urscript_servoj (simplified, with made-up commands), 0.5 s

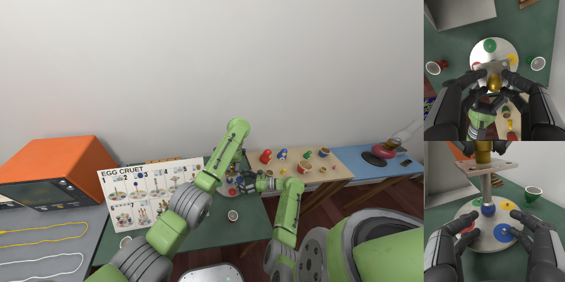R joints 37 -7 27 75 109 -121 43, 496 -228 843, 47 79 -39, 86 -51 0, 54, tips 18 -35 146, 18 35 146, -18 35 147, -18 -35 146. L joints -41 37 39 35 57 -144 -95, 512 -175 952, 0 0 -100, 98 -22 0, 24, tips 19 19 147, 18 -21 146, -18 -20 147, -18 19 147. Torso joints 681. Base. Camera 111 -13 1533, 72 -11 -69, -16 -99 0
right: servoj([0.6544, -0.1272, 0.4686, 1.3033, 1.8976, -2.1095, 0.7431])
right: rq_move(146)
right: set_thumb([0.018, -0.035, 0.146])
right: set_index([0.018, 0.035, 0.146])
right: set_middle([-0.018, 0.035, 0.147])
right: set_ring([-0.018, -0.035, 0.146])
left: servoj([-0.7126, 0.6437, 0.6819, 0.6119, 0.9928, -2.5164, -1.6562])
left: rq_move(207)
left: set_thumb([0.019, 0.019, 0.147])
left: set_index([0.018, -0.021, 0.146])
left: set_middle([-0.018, -0.020, 0.147])
left: set_ring([-0.018, 0.019, 0.147])
set_torso([0.681])
set_base([0.000, 0.000, 0.0000])

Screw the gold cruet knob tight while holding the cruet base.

right: servoj([0.6519, -0.1226, 0.4531, 1.2906, 1.8740, -2.1072, 0.7173])
right: rq_move(145)
right: set_middle([-0.018, 0.038, 0.148])
right: set_ring([-0.018, -0.038, 0.147])
left: servoj([-0.7137, 0.6574, 0.6697, 0.6075, 0.9900, -2.5125, -1.6674])
left: rq_move(239)
left: set_thumb([0.019, 0.010, 0.147])
left: set_index([0.018, -0.013, 0.146])
left: set_middle([-0.018, -0.009, 0.147])
left: set_ring([-0.018, 0.010, 0.147])
set_torso([0.680])
